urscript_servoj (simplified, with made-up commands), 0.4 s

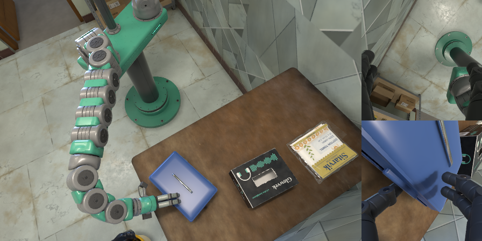R joints 19 29 21 1 44 33 -100, 740 -622 92, 54 51 -67, 49 46 74, 54, tips 0 -35 145, 12 36 147, -12 36 147. L joints 43 0 0 22 0 31 47, 343 486 407, 0 0 -100, 0 -100 0, 126, tips 0 75 145, 12 -74 147, -12 -74 147. Camera 860 -582 956, -28 29 -91, 85 51 -10
right: servoj([0.3247, 0.4976, 0.3637, 0.0194, 0.7684, 0.5769, -1.7406])
right: rq_move(147)
right: set_thumb([0.000, -0.035, 0.145])
right: set_index([0.012, 0.036, 0.147])
right: set_middle([-0.012, 0.036, 0.147])
left: servoj([0.7540, 0.0035, -0.0024, 0.3770, 0.0055, 0.5412, 0.8170])
left: rq_move(0)
left: set_thumb([0.000, 0.075, 0.145])
left: set_index([0.012, -0.074, 0.147])
left: set_middle([-0.012, -0.074, 0.147])

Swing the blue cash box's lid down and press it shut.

right: servoj([0.3640, 0.5179, 0.3466, 0.0055, 0.8085, 0.5797, -1.7391])
right: rq_move(144)
right: set_thumb([0.000, -0.037, 0.146])
